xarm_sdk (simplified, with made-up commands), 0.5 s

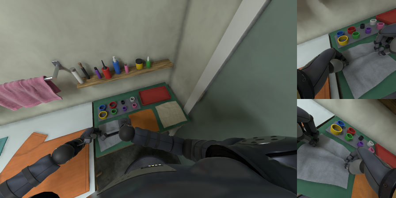R 378 96 13, -2 14 -99, 100 9 -1, 0, tips 13 49 121, 16 61 124, 6 45 63, -10 43 56, -22 42 51. L 366 231 14, 2 -39 -92, -99 -10 3, 0, tips 18 -60 120, 15 -66 124, 6 -46 67, -10 -41 57, -22 -41 52. Base. Camera 120 -17 653, 58 -14 -80, -23 -97 0
right.set_servo_cartesian([377.5, 96.1, 13.5, -179.3, -8.4, 94.9])
right.set_gripper_position(0)
right.move_thumb(13.3, 49.3, 121.1)
right.move_index(16.4, 61.3, 123.9)
right.move_middle(6.2, 44.8, 62.7)
right.move_ring(-10.0, 43.1, 55.8)
right.move_little(-21.7, 41.6, 50.7)
left.set_servo_cartesian([366.2, 230.8, 14.2, 178.4, -23.0, -83.8])
left.set_gripper_position(0)
left.move_thumb(17.6, -59.5, 120.1)
left.move_index(14.9, -66.3, 124.2)
left.move_middle(6.1, -46.0, 67.1)
left.move_ring(-9.8, -41.1, 57.4)
left.move_little(-21.6, -40.7, 52.0)
base.move(0.0, 0.0, 0.0)

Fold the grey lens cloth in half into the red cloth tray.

right.set_servo_cartesian([378.2, 94.9, 10.4, -178.9, -8.1, 94.7])
right.move_thumb(18.6, 73.0, 108.0)
right.move_index(20.6, 36.0, 112.7)
right.move_middle(6.2, 44.9, 62.7)
right.move_ring(-10.2, 43.4, 55.6)
right.move_little(-21.2, 41.2, 51.3)
left.set_servo_cartesian([365.9, 231.9, 10.9, 177.9, -22.9, -83.5])
left.move_thumb(19.4, -80.1, 108.1)
left.move_index(19.8, -38.3, 113.4)
left.move_middle(6.1, -46.3, 63.8)
left.move_ring(-10.7, -42.7, 55.8)
left.move_little(-21.5, -41.5, 51.3)
